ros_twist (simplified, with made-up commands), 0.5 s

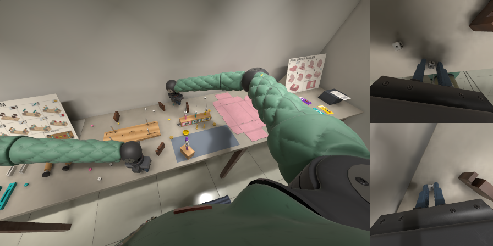R 920 -214 16, 20 -25 -95, -77 -63 0, 14. L 442 117 14, 0 0 -100, -35 -94 0, 28. Base. Head -17 49. Camera 139 -23 695, 62 -20 -76, -30 -95 0

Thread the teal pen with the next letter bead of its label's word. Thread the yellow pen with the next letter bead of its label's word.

right_twist: {linear: {x: 0.000, y: -0.001, z: 0.019}, angular: {x: 0.00, y: 0.00, z: 0.02}}
right_gripper: {position: 0.009}
left_twist: {linear: {x: 0.001, y: 0.001, z: 0.021}, angular: {x: 0.00, y: 0.01, z: 0.02}}
left_gripper: {position: 0.009}
cmd_vel: {linear: {x: 0.000, y: 0.000}, angular: {z: 0.000}}
head: {pan: 0.00, tilt: 0.00}
